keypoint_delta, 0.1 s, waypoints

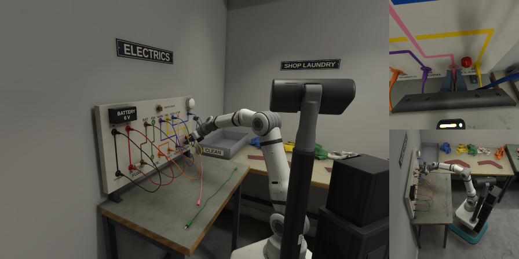R -46 364 1199, -68 62 39, 49 0 87, 10. Base. Camera 492, 0 23 97, 100 0 0

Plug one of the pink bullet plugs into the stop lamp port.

R486501507506501510496501493
